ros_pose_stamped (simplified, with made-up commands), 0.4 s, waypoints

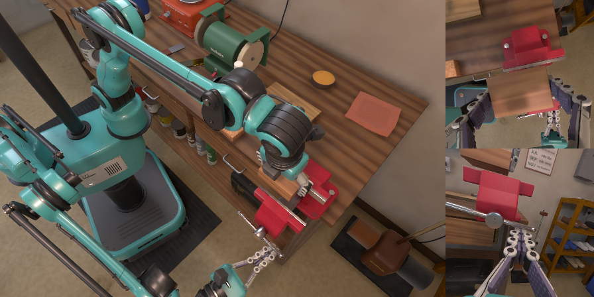R 712 337 19, -6 100 0, 100 6 0, 0. L 599 437 153, -6 25 -97, 97 23 0, 99. Camera 779 168 730, -47 27 -84, 52 85 -2
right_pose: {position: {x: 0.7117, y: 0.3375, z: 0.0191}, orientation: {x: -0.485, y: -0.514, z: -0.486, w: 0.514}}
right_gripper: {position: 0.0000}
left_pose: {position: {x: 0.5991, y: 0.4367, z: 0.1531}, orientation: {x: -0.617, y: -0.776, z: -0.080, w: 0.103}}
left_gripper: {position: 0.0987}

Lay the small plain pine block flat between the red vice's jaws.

right_pose: {position: {x: 0.7120, y: 0.3377, z: 0.0191}, orientation: {x: -0.485, y: -0.514, z: -0.487, w: 0.513}}
left_pose: {position: {x: 0.6341, y: 0.4439, z: 0.1427}, orientation: {x: -0.617, y: -0.776, z: -0.081, w: 0.103}}
left_gripper: {position: 0.0893}
